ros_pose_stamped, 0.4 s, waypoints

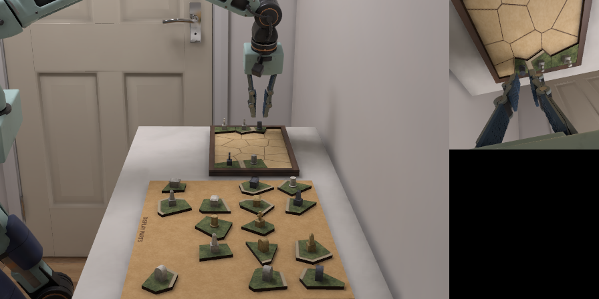R 690 230 80, 4 30 -95, -99 12 0, 20. Base. Camera 331 -1270 553, 16 92 -36, 99 -17 1
pose: {position: {x: 0.6896, y: 0.2297, z: 0.0797}, orientation: {x: -0.656, y: 0.738, z: 0.103, w: 0.115}}
gripper: {position: 0.0197}
base: {forward: 0.0000, left: 0.0000, turn_left: 0.000}

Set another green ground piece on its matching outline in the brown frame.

pose: {position: {x: 0.6582, y: 0.1416, z: 0.0928}, orientation: {x: -0.809, y: 0.574, z: 0.104, w: 0.075}}
base: {forward: -0.0002, left: 0.0002, turn_left: 0.000}
